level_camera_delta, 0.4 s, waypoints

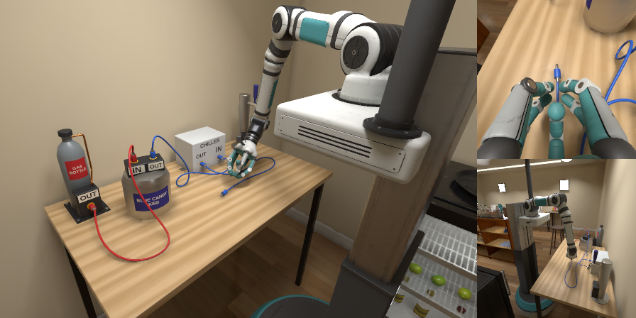R 11 539 933, -39 71 -59, -17 57 80, 22, tips 0 -20 147, 19 -6 146, 10 13 146, 13 -17 93, -15 -5 147. Base. Camera 606, 2 45 89, 100 -5 0

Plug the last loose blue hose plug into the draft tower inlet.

R472542463501494500501t500500500i500500500m500500500r500500501l500500500 B500500500
